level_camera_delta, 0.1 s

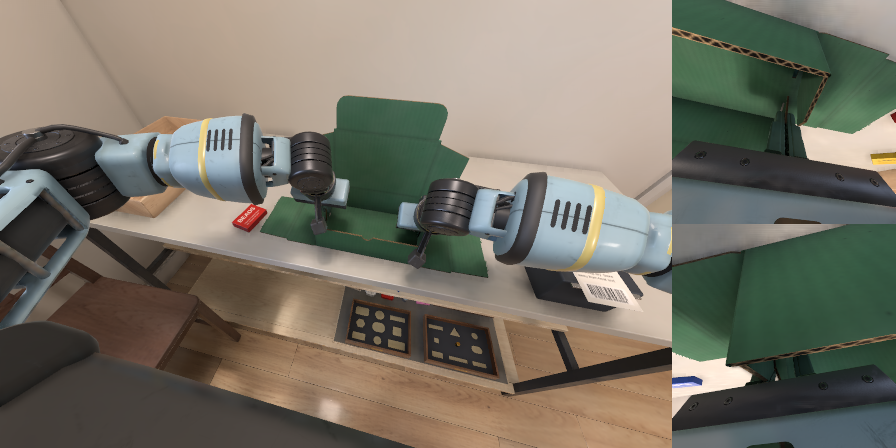R 192 405 358, 11 82 56, -98 0 20, 20. L -22 384 401, 9 89 45, -98 0 21, 2. Base. Camera 428, 0 74 67, 100 0 0

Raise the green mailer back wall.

R501503499500500500480 L500504501499500500498
